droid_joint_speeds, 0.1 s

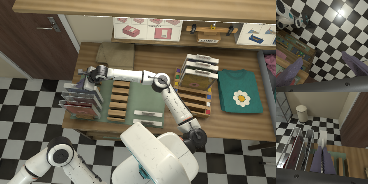R joints 97 9 -87 61 -89 53 4, 667 89 276, 45 52 -72, 76 -65 0, 5. L joints 129 -3 84 104 54 92 81, 257 528 332, 8 -6 -99, -6 100 -6, 128. Torso joints 387. Base. Camera 85 46 1253, 33 -21 -92, -56 -83 -1

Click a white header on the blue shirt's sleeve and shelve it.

[0.31, 0.04, 0.14, 0.05, 0.12, 0.29, 0.05, 1.00, 0.04, 0.00, -0.04, 0.06, -0.03, -0.01, -0.07, 0.00, 0.002, 0.000, 0.000, 0.00]
